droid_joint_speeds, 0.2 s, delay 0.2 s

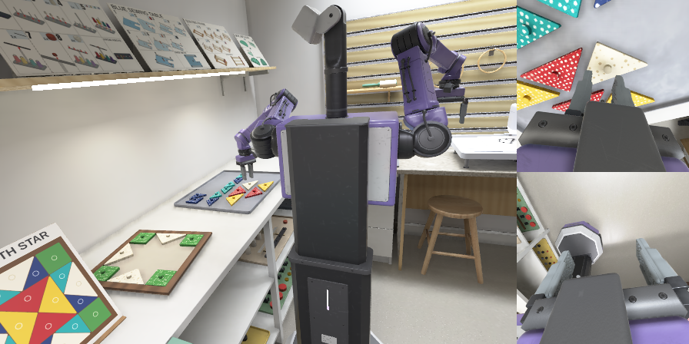R joints 162 -13 -27 98 45 -86 -5, 475 -346 322, 0 0 -100, 0 -100 0, 94. L joints 114 -2 -53 93 80 -66 0, 439 531 64, -1 0 -100, 84 -55 -1, 32. Torso joints 709. Base. Camera -834 -142 564, 86 41 -32, 40 -91 -11

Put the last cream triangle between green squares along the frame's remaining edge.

[0.00, 0.00, 0.00, 0.00, 0.00, 0.00, 0.00, 0.00, 0.00, 0.00, 0.00, 0.00, 0.00, 0.00, 0.00, 0.66, 0.000, 0.000, 0.000, 0.00]
